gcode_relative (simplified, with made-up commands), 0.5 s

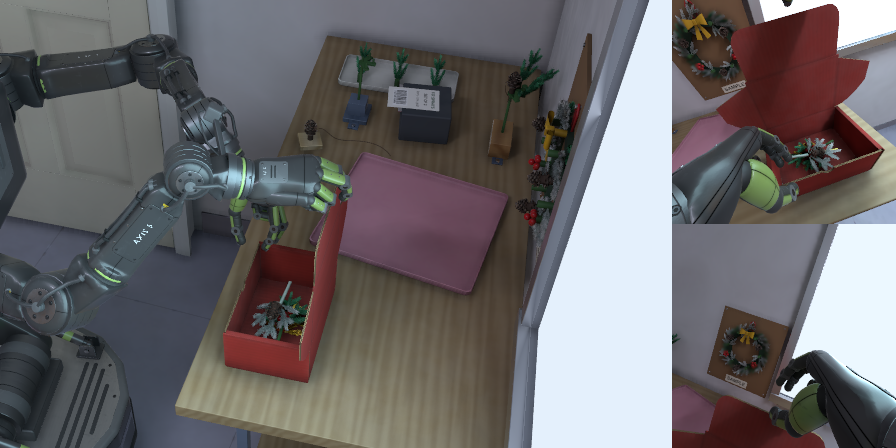R 722 -171 1164, 55 35 -76, 82 -10 56, 29, tips 15 25 124, 24 68 125, 6 69 125, -10 40 66, -22 39 59. L 593 -76 954, -3 -39 -92, -100 6 0, 29, tips 15 -25 124, 24 -69 126, 6 -69 126, -10 -40 66, -21 -39 60. Base. Camera 771 -1142 2051, -3 71 -70, 100 8 5

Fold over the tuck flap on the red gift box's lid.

T1 G91 G1 X-0.9 Y-5.4 Z-29.3 A0.1 B-0.7 C0.0 S19.3
T1 M100 (thumb) -0.1 4.9 -0.6
T1 M100 (index) 0.0 -4.1 0.0
T1 M100 (middle) 0.0 -4.2 -0.1
T2 G91 G1 X-0.8 Y0.9 Z-23.5 A0.0 B0.0 C0.0 S17.1
T2 M100 (thumb) 0.0 -5.1 0.0
T2 M100 (index) 0.0 6.9 0.0
T2 M100 (middle) 0.0 5.8 0.4
